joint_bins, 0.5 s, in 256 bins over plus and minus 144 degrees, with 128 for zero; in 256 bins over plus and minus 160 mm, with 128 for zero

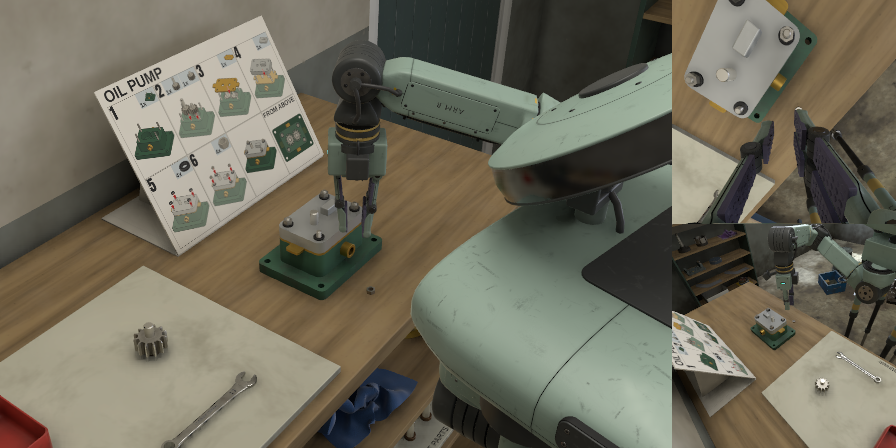R joints 81 113 -64 111 -58 103 81, 595 -119 132, 0 0 -100, -67 -75 0, 22. Torso joints 581. Base. Camera -154 598 848, 61 -55 -57, -67 -75 1

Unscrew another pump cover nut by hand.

115 131 120 116 126 127 171 47 129 128 128 128
